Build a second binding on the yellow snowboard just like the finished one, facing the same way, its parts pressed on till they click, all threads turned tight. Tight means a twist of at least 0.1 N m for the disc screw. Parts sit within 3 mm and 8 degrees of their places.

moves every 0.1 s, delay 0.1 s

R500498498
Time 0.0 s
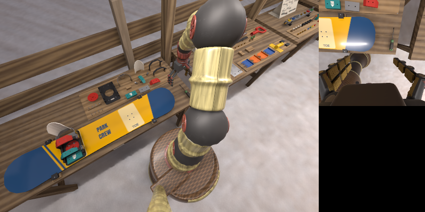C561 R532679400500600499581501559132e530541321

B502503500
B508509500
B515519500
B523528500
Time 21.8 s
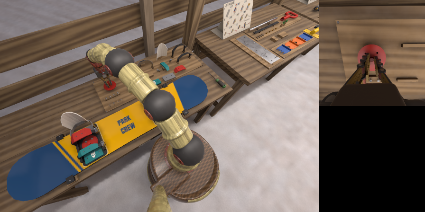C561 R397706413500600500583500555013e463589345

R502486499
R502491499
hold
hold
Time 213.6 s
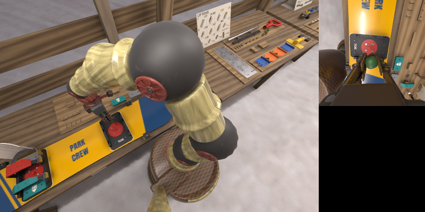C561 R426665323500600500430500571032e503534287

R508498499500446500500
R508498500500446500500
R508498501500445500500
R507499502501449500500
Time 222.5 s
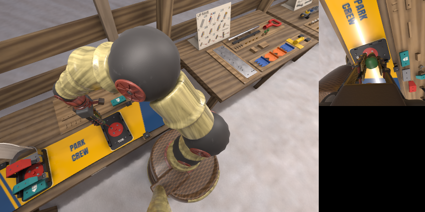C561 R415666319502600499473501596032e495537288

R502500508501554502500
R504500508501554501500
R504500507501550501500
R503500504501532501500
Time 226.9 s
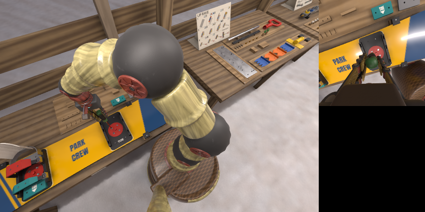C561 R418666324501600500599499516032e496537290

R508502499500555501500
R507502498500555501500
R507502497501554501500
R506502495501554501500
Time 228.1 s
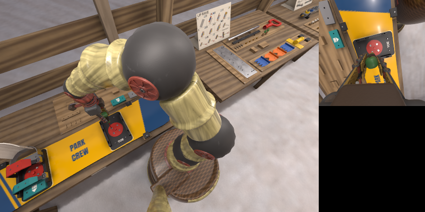C561 R422666322501600499535499406032e500535288

R499495505500459501500
R497497505500449500500
R495498504500447500500
R495499502500447500500
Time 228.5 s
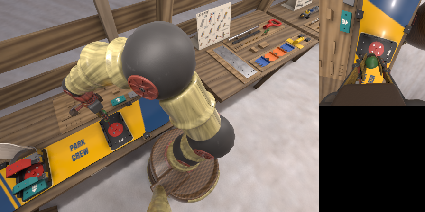C561 R421665324500600500582500443032e500535288

R495498501500447500500
R494498500501447500500
R494498499501446501500
R495498497500446500500
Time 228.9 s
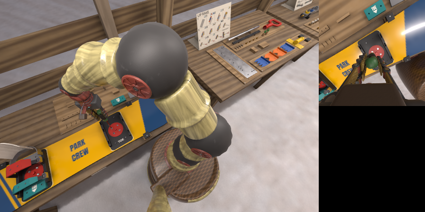C561 R418665324500600500598500518032e498536289

R496498495500447500500
R496498494500447500500
R497498494500447500500
R499498493500447500500
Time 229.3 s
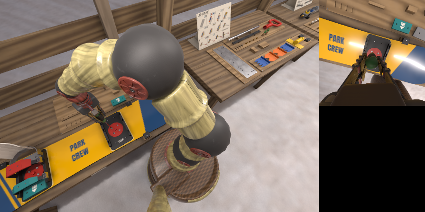C561 R416665322500600500555500583032e496536289

R500498493500447500500
R502498492500447500500
R503498492500447500500
R504498493500446500500
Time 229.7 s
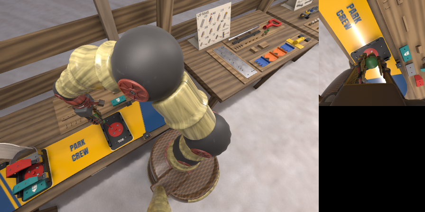C561 R415665319500600500480500598032e496536288

R506498494500446500500
R507499495500447500500
R508499496500447500500
R508498497500447500500
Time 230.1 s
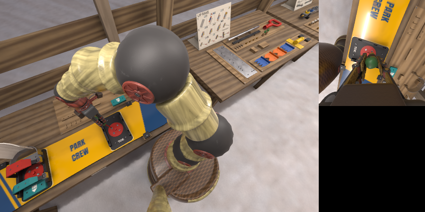C561 R417665317501600500416501554032e498536287

R508497498500447500500
R509498500501447500500
R509499502500450500500
R506502501500469500500
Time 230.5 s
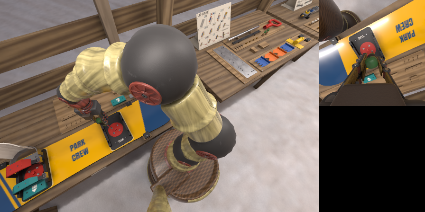C561 R420665317500600500402500478032e500535286

R502504500500492500500
R498503499500520500500
R495503498500542501500
R494503499500552501500
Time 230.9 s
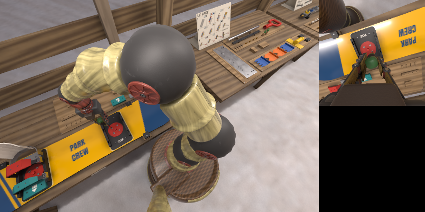C561 R420666317501600500402501481032e499535287

R494503501500554501500
R494503503500554501500
R495503504500554502500
R496503505500555502500
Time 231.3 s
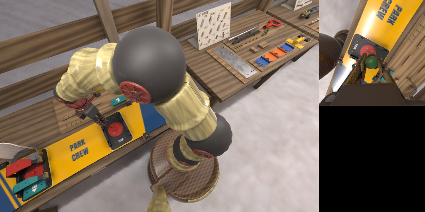C561 R417666317502600500412502547032e496536288

R497503506501555502500
R498503506501554502500
R499503507501554502500
R501503507501554501500
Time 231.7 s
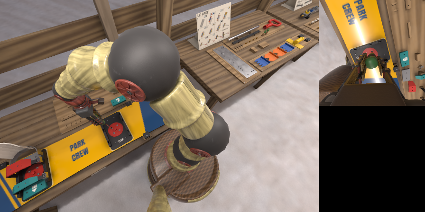C561 R415666320501600499482501598032e495537289

R503503507501554501500
R505500507501554500500
R507500506501554500500
R507500505501554500500
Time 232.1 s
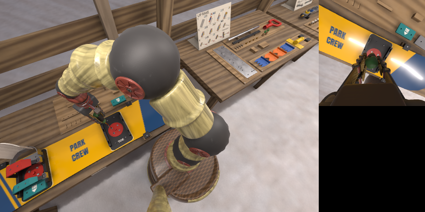C561 R415666322500600499550501587032e495537290

R508500504500554500500
R508500503500554500500
R509500501500555500500
R509500500500555500500
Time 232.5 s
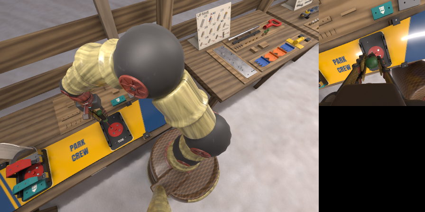C561 R418666325500600500599500516032e496537290

R508500499500554501500
R508501497500554501500
R507501496500554501500
R506501495500554501500
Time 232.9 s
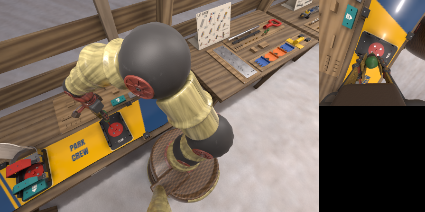C561 R421666324501600500580500440032e498536289

R504501494500551501500
R503500496500532501500
R501501499500512501500
hold
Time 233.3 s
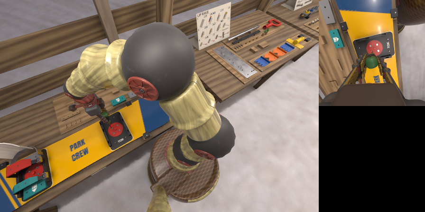C561 R422666322501600500536499407032e499535288

hold
R502497499
R502494500501497502500
R500493503501479501500
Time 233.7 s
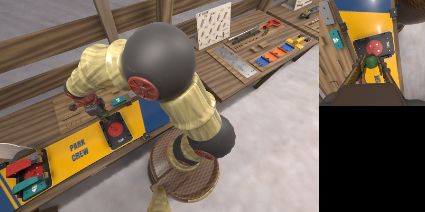C561 R423666322501600500534499406032e500535288

R498495505500458501500
R497498505500448500500
R495498505500447500500
R494498503500447500500
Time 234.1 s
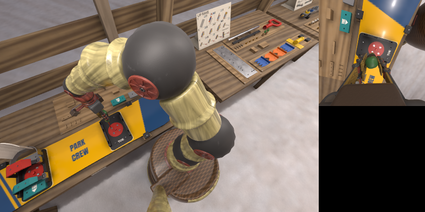C561 R421665324500600500582500443032e500535288

R494498502500447500500
R494498500501447500500
R494498499501447500500
R494499497500447500500
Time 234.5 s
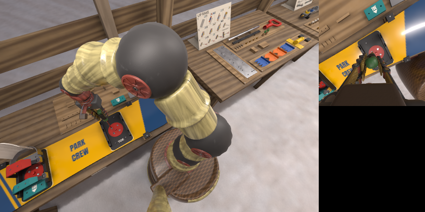C561 R418665325500600500598500518032e498536289

R495498496500447500500
R496498494500446500500
R497498493500446500500
R498498492500447500500
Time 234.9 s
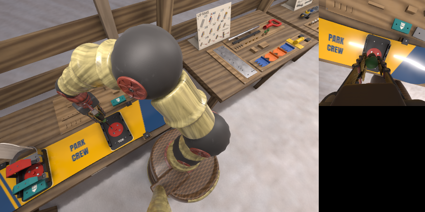C561 R416665323501600500555500583032e496537289

R499498492500447500500
R501498492500447500500
R503498492500447500500
R505498493500447500500
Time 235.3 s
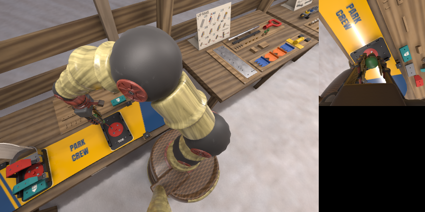C561 R415665320501600500489500599032e496536288

R506498493500447500500
R507498494500447500500
R508498495500446500500
R509498497500446500500
